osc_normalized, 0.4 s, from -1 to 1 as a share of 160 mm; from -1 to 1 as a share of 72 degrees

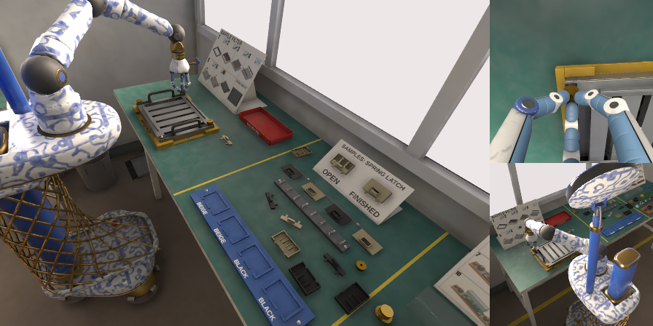R 556 236 63, 1 0 -100, -53 -85 -1, 8, tips 0 -11 147, 10 8 147, -10 6 147. Base. Camera 147 -963 677, 42 63 -66, 85 -52 6

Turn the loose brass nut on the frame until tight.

[0.004, 0.005, 0.034, -0.001, 0.003, 0.513, 0.88, 0.000, 0.010, -0.008, -0.003, -0.017, -0.002, 0.006, -0.005, -0.003, 0.000, 0.000, 0.000]
